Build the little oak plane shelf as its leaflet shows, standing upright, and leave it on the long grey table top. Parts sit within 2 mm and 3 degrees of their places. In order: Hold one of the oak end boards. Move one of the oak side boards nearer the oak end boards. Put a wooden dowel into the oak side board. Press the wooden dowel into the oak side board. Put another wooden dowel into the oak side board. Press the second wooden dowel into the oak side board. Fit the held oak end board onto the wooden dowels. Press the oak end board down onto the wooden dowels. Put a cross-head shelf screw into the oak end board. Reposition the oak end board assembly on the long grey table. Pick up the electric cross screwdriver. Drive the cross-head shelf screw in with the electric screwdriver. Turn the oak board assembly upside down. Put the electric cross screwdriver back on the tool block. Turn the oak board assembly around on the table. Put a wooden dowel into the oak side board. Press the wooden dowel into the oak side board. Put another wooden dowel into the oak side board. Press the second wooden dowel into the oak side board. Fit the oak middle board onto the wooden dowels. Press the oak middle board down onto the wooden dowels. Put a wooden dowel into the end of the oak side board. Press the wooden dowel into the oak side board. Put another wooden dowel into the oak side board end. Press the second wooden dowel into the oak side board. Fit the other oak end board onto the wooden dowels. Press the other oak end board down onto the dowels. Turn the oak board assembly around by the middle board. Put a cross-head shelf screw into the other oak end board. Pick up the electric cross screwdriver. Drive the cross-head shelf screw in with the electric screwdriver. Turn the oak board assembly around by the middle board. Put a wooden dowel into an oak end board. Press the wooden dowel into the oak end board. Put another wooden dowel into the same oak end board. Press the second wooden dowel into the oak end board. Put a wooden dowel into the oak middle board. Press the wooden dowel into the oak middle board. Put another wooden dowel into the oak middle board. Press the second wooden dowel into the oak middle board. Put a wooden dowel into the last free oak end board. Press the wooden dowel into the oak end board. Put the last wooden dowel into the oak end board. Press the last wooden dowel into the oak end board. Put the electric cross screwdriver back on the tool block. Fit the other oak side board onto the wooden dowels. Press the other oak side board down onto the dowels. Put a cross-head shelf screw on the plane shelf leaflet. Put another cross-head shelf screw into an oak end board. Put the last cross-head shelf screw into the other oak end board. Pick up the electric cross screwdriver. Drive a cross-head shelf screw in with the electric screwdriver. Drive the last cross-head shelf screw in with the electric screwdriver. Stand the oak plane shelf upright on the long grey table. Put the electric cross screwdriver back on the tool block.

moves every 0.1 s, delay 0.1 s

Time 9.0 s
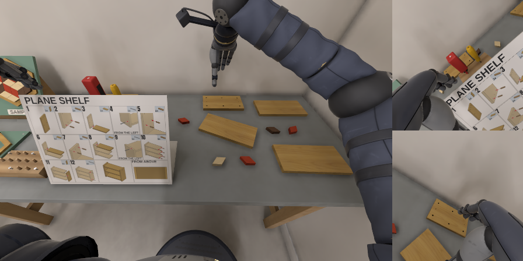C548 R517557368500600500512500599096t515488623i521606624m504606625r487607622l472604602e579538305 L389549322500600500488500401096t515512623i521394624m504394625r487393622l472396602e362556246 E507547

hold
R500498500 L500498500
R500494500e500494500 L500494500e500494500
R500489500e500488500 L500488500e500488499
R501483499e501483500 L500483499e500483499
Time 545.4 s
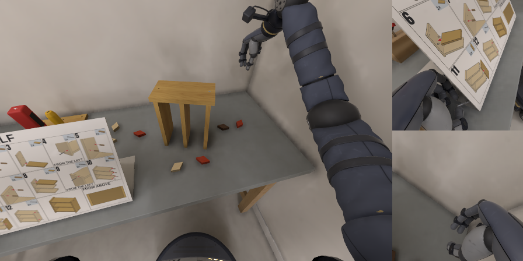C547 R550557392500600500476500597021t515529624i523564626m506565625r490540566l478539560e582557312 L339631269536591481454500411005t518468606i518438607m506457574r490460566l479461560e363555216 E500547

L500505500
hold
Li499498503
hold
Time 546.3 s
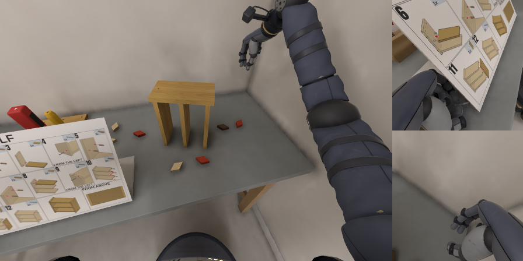C547 R550557392500600500476500597021t515529624i523564626m506565625r490540566l478539560e582557312 L339633270536591482454501411000t517464607i519442607m506457574r490460566l479461560e362556216 E500547

Lt500498500
Lt500498499i500503501
Lt500496499i500503501
Lt500501500i499499501
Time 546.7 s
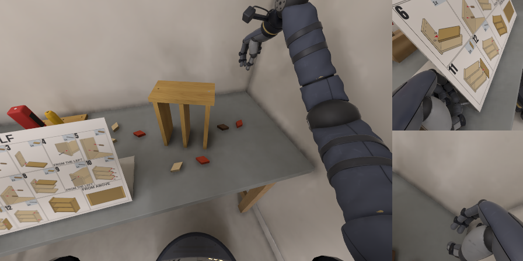C547 R550557392500600500476500597021t515529624i523564626m506565625r490540566l478539560e582557312 L339633270536591482454501411000t517462607i519446607m506457574r490460566l479461560e362556217 E500547

Lt500499499i500501500m500500499r500500499l500500499
Lt500498498i500502499m500500497r500500497l501500497
Lt500497498
Lm500500497r500500497l501499497
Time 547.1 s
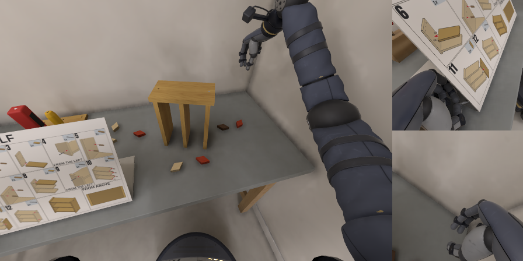C547 R550557392500600500476500597021t515529624i523564626m506565625r490540566l478539560e582557312 L339633270536591482454501411000t517461606i519446606m506457573r490460565l479461558e362556217 E500547

Lm500500497r500500497l500500497
Lm500500497r500500497l500500498
Lm500500497r500500497l500500498
hold
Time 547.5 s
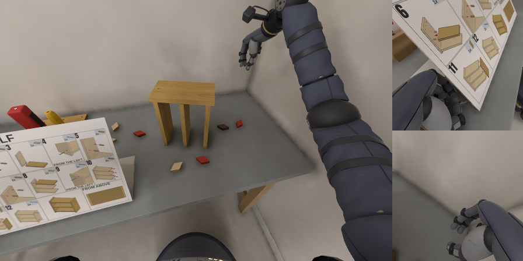C547 R550557392500600500476500597021t515529624i523564626m506565625r490540566l478539560e582557312 L339633270536591482454501411000t517461606i519446606m507457569r490460561l479461555e362556216 E500547

Lm500500497r500499498l500499498
hold
hold
Lm500499499r499499499l500499499
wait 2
L500500498
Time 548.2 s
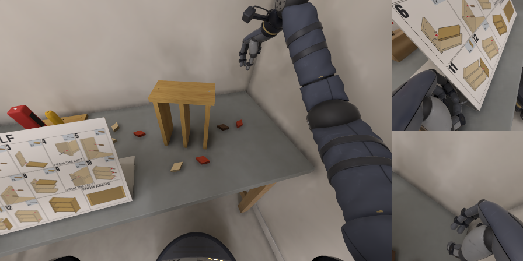C547 R550557392500600500476500597021t515529624i523564626m506565625r490540566l478539560e582557312 L339633270536591482454501411000t517461606i519446606m507456564r490458557l478459552e362556217 E500547

L499498498
L498496500r500499500
L498493502t500499500l500500501
L497493504m500500502r500500501
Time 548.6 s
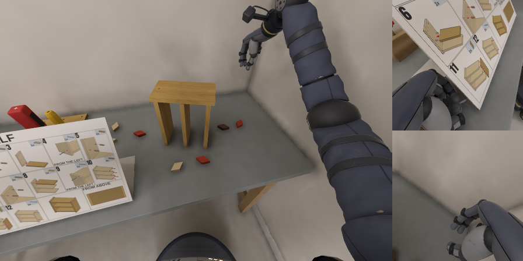C547 R550557392500600500476500597021t515529624i523564626m506565625r490540566l478539560e582557312 L339632270536591481454500411000t517461605i519446607m507456564r490458557l478459552e363556216 E500547

L496494505r500501502l501501502
Lm500500503
Lr500500502
L500500500
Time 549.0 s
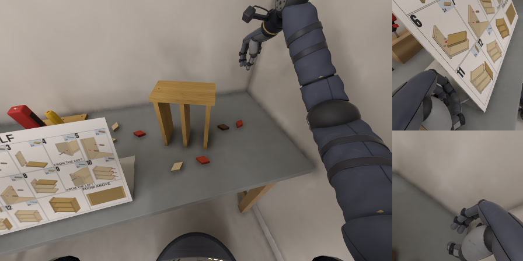C547 R550557392500600500476500597021t515529624i523564626m506565625r490540566l478539560e582557312 L337630271536591481454500411000t517461606i519446607m507456567r490459559l479460554e363555217 E500547

hold
L500499501
L499498504
L498497507
L497495510
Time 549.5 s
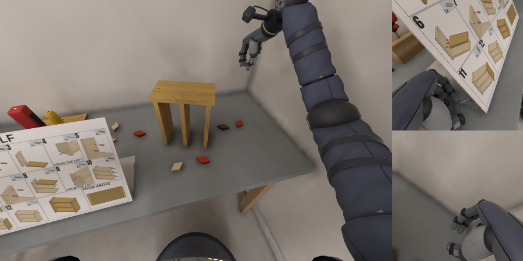C547 R550557392500600500476500597021t515529624i523564626m506565625r490540566l478539560e582557312 L337629272536591481454500411000t517461606i519446607m507456568r490458560l479460554e362555218 E500547

L496493511501500502500
L494490512502500504500
L492487512503500506500
L488486512504500508500
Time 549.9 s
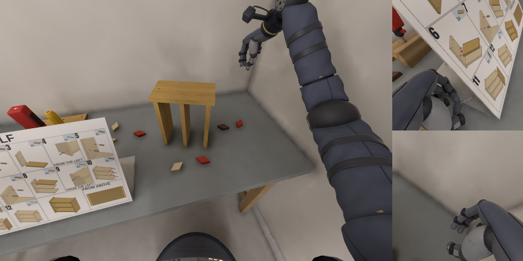C547 R550557392500600500476500597021t515529624i523564626m506565625r490540566l478539560e582557312 L334625277532593483454500411000t517461606i519446607m507456568r490458560l479460554e362555220 E500547

L485485512505500509500
L481485512506500511500
L478486512506500512500
L478489512506500512500
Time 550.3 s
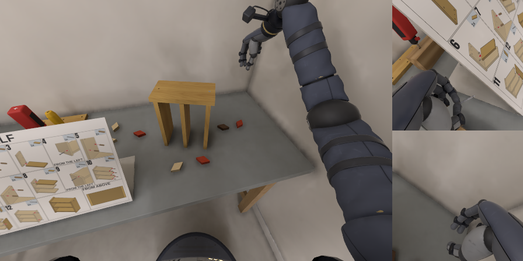C547 R550557392500600500476500597021t515529624i523564626m506565625r490540566l478539560e582557312 L326619283518598491454500411000t517461606i519446607m507456568r490458560l479460554e362555220 E500547

L481493512506500511500
L489496507504500507500
hold
L500500500
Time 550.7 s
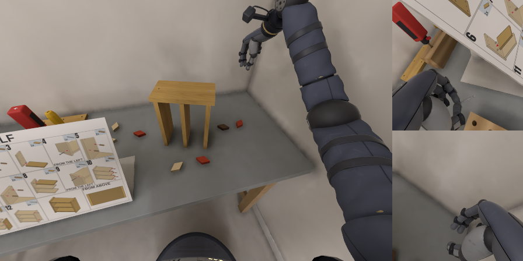C547 R550557392500600500476500597021t515529624i523564626m506565625r490540566l478539560e582557312 L319616287505600497454500411000t517461606i519446607m507456568r490458560l479460554e362554221 E500547

hold
hold
R500496500e501496500 L500496500e501499500
R500490500e501490500 L500490500e501492500
R501483499e500484500 L500484499e500484500
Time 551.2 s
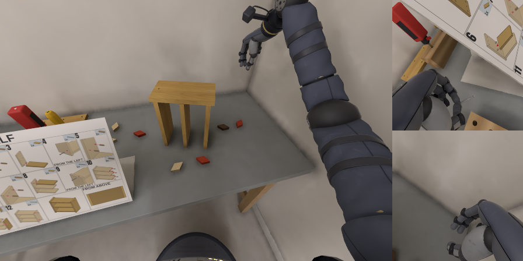C547 R550557392500600500476500597021t515529624i523564626m506565625r490540566l478539560e582557312 L319616287505600498454500411000t517461606i519446607m507456568r490458560l479460554e362555220 E500547

R501478499e500479500 L501478500e500479500
R500474500e499475500 L501474500e500477499
R500474500e499474501 L500473500e500477499
R500478500e500479500 L500478500e501480500
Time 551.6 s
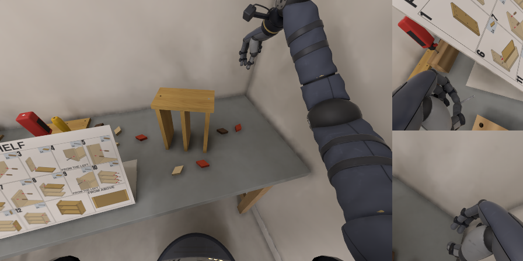C547 R550556392500600500476500597021t515529624i523564626m506565625r490540566l478539560e582556312 L319615287505600497454500411000t517461606i519446607m507456568r490458560l479460554e362555220 E500547

R500479500e500480500 L500480500e500481500
R500483500e500483500 L500482500e500482500
R500484500e500485500 L500484499e501485500
R500484500e500484500 L500484500e500484500
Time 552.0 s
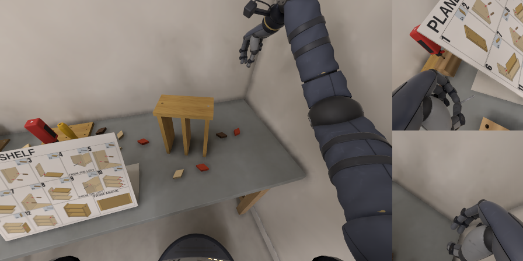C547 R550555392500600500476500597021t515529624i523564626m506565625r490540566l478539560e582555312 L319614287505600497454500411000t517461606i519446607m507456568r490458560l479460554e362554220 E500547

R500484500e500484500 L500484500e500483500
R501487500e501487499 L500486500e501484500
R501483500e500484500 L501483500e500483500
R500483500e500483500 L501483500e500483500
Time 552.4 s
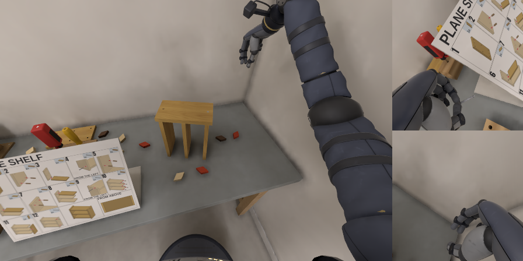C547 R550555392500600500476500597021t515529624i523564626m506565625r490540566l478539560e582556312 L319615287505600497454500411000t517461606i519446607m507456568r490458560l479460554e362554220 E500547

R500482499e500483500 L500483499e500483500
R500484499e501484500 L500484500e501482501
R500488500e502486499 L500488500e500482501
hold
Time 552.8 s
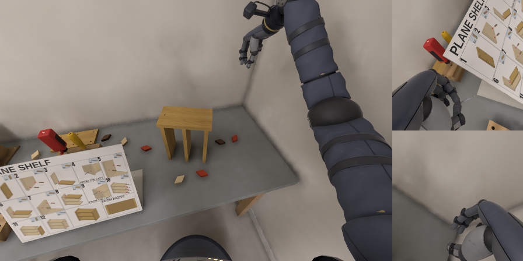C547 R550555392500600500476500597021t515529624i523564626m506565625r490540566l478539560e582556312 L319615287505600498454500411000t517461606i519446607m507456568r490458560l479460554e362555220 E500547

L500499500
hold
R500498500
hold
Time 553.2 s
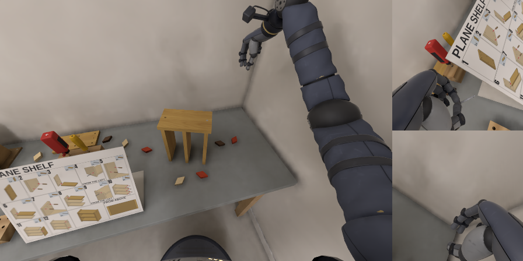C547 R550557392500600500476500597021t515529624i523564626m506565625r490540566l478539560e582557312 L319616287505600497454500411000t517461606i519446607m507456568r490458560l479460554e362554220 E500547

L500498501
L499493513502499500500
L497488529504498500500
L496485539505497501500
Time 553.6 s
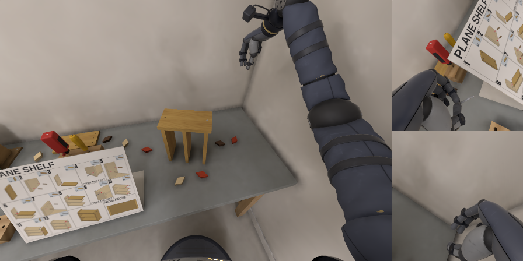C547 R550556392500600500476500597021t515529624i523564626m506565625r490540566l478539560e582557312 L319615290505600499454501411000t517461606i519446607m507456568r490458560l479460554e362554222 E500547

L498483542506497501500
L509482540508499502500
L521481535509502504500
L532483526509504506500
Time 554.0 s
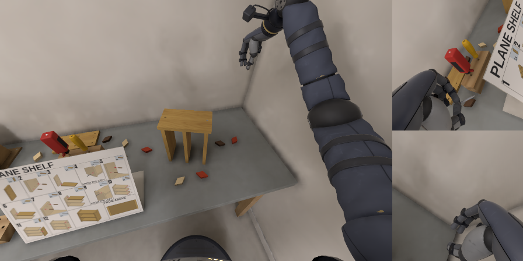C547 R550557392500600500476500597021t515529624i523564626m506565625r490540566l478539560e583557311 L319608307504600508457509410000t517461606i519446607m507456568r490458560l479460554e361554230 E500547

L540486519509506507500
L545488516508508508500
L546489515508508508500
L546489514508508507500
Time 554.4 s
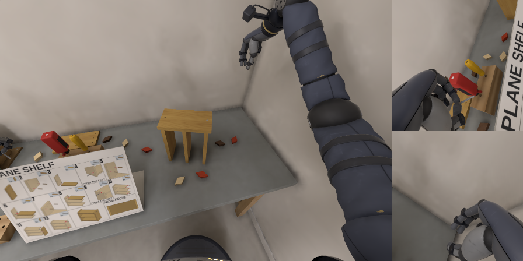C547 R550556392500600500476500597021t515529624i523564626m506565625r490540566l478539560e582557312 L335602318494598521448515416000t517461606i519446607m507456568r490458560l479460554e362554222 E500547

R500501500 L546489514508508507500e503504488
R494504498501496501500 L545489514508508507500
R488508496502491502500 L545489514508508507500
R485512495503488503500 L545489513508508507500
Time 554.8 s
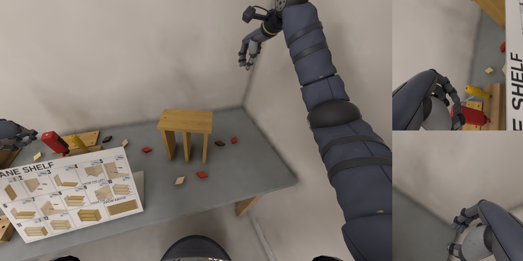C547 R549557392500600500473500596021t515529624i523564626m506565625r490540566l478539560e582558312 L355597325486593534436518425000t517461606i519446607m507456568r490458560l479460554e363555217 E500547

R484513495503487504500 L545489514508508507500
R483513495503486504500 L545490514508508507500
R482513495503486503500 L545489514508508508500
R482513494503487503500 L545489514508508508500
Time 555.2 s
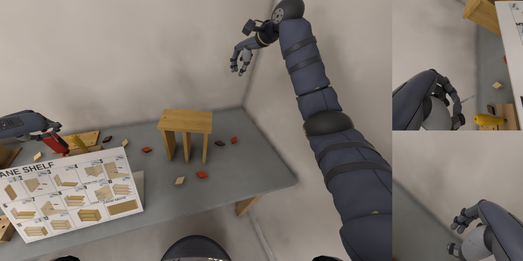C547 R541563390494600504455494589021t515529624i523564626m506565625r490540566l478539560e583565311 L375592332481587546426518435000t517461606i519446607m507456568r490458560l479460554e362554217 E500547

R483512495503487504500 L545490514508508507500
R483513495503486504500 L545490514508508507500
R483513495503486503500 L545490514508508507500
R483513495503487503500 L545490514508508508500
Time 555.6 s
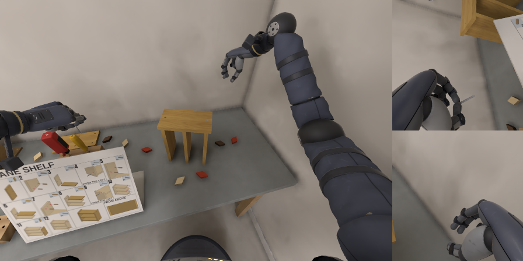C547 R533569387488599507438487578021t515529624i523564626m506565625r490540566l478539560e582571310 L395587339477578559417515447000t517461606i519446607m507456568r490458560l479460554e361553224 E500547

R483513495503487504500 L544489514508508508500
R483513495503486504500 L544489514508508507500
R483513495503487503500 L544490514508508507500
R483513495503487503500 L544490514508508508500
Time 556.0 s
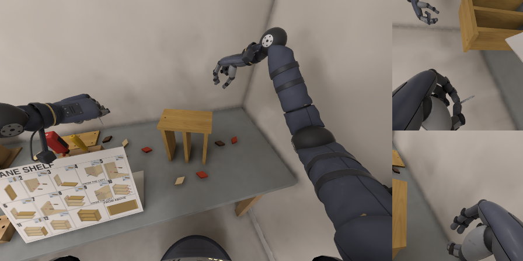C547 R525574385481598509424480562021t515529624i523564626m506565625r490540566l478539560e580577309 L414582346476567570409511459000t517461606i519446607m507456568r490458560l479460554e361552237 E500547

R483513495503486504500e496505500 L544490514508508508500e506495539
R483513495503487504500e491509499 L545492514509507507500e508494541
R483513495503487503500e488508500 L545494515510506507500e511497542
R482513495503486503500e488507500 L545498514511504507500e515502545
